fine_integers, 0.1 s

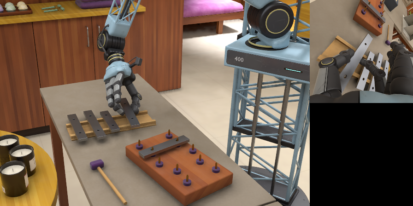R 559 -287 70, 46 65 -61, 86 -13 50, 100, tips 0 -33 176, 30 90 178, 0 90 178, -30 4 174. Camera 1542 512 682, -74 -52 -43, -57 82 0
55880,-28703,7024,-18550,-19835,-13252,9965,0,-3269,17563,3034,9027,17817,0,9026,17818,-3034,354,17424

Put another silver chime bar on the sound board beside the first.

57368,-25711,9609,-20050,-18973,-13558,8499,0,-1761,17118,3034,9012,17824,0,9011,17824,-3034,-1155,16623
